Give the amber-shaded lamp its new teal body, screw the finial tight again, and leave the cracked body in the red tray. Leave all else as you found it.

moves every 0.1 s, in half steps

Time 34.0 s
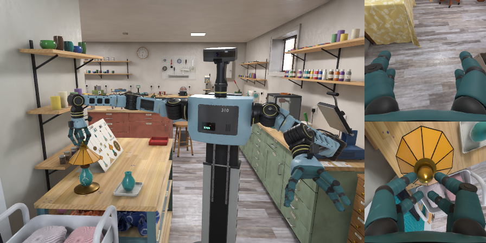C512 R367592545500600500585500447030t519477631i519524632m481513629r481488629e429545590 L587582390488557419401500515112t519566631i519434631m481434631r481566631e650574481

R488498521500654500500m500509502r500490502
R492498523500654500500m500506501
R497498527501654502500t500501500r500496501
R501498526501654502500
R508498526500654500500
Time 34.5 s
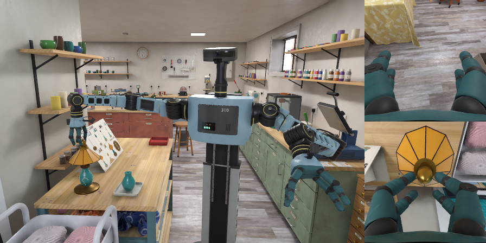C512 R365592550500600500490500400031t519477631i519524632m481522631r481478631e429545591 L587582390488557419401500515112t519566631i519434631m481434631r481566631e650574481

R514498524500654500500
R518498522500652500500
R520496518500652500500
R524498513500654500500e513500522
R527498508500654500500
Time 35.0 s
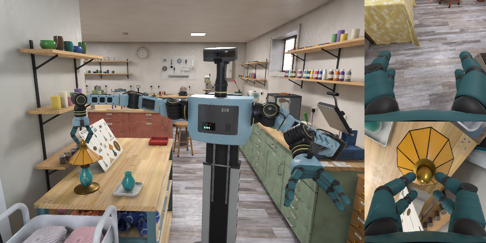C512 R368592554500600500407500464030t519477631i519524632m481522631r481477631e432543596 L587582390488557419401500515112t519566631i519434631m481434631r481566631e650574481

R528498502500654500500
R527498496500654500500
R526498492500654500500
R522498487498654501500
R517498483498654501500
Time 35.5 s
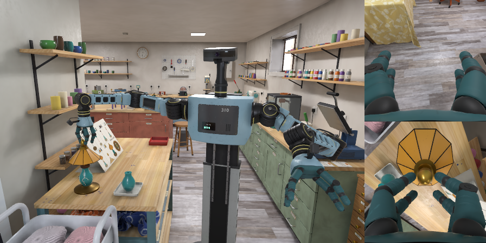C512 R373592553500600501427499568030t519477631i519524632m481522631r481477631e434542599 L587582390488557419401500515112t519566631i519434631m481434631r481566631e650574481

R512498479498654501500t500505500i500494499m500496500r500505500
R508498477499654498500
R504498478499646498500t500505500i500494500e490506485
R501498484500604500500t500501500i500499500m500500501r500501500
R503498493500556500500t500508497i500486495m500488496r500512496
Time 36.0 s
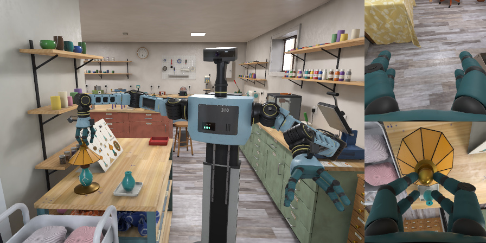C512 R374592549500600500515500599023t519481631i519520632m481519631r481482631e433542598 L587582390488557419401500515112t519566631i519434631m481434631r481566631e650574481

Rt500517492i500473487m500476489r500524488
Rt500522489i500466481m500469483r500531483
R503498500t500520491i500468484m500479488r500521488
Rm500484491r500516491
R505498504500474500500i500470485m500485492r500514492
